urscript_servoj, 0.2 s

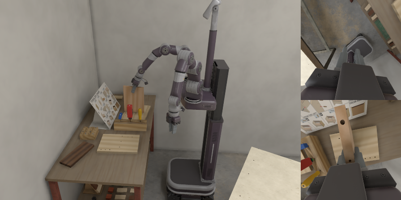R joints -3 23 48 68 -9 21 18, 564 -178 1004, 35 -4 -94, -12 -99 0, 22. L joints 61 15 27 120 1 18 -26, 205 443 1011, 1 0 -100, 58 -81 0, 22. Torso joints 808. Base. Camera 235 1766 1908, 8 -89 -45, -100 -9 0
servoj([-0.0455, 0.3988, 0.8454, 1.1868, -0.1601, 0.3616, 0.3077]) # right
rq_move(195) # right
servoj([1.0588, 0.2612, 0.4629, 2.0994, 0.0225, 0.3087, -0.4567]) # left
rq_move(195) # left
set_torso([0.808])
set_base([0.000, 0.000, 0.0000])

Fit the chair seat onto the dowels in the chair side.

servoj([-0.0428, 0.4201, 0.8479, 1.1761, -0.1569, 0.3481, 0.3038]) # right
rq_move(255) # right
servoj([1.0560, 0.2616, 0.4622, 2.0985, 0.0201, 0.3101, -0.4518]) # left
set_base([0.000, 0.000, -0.0001])
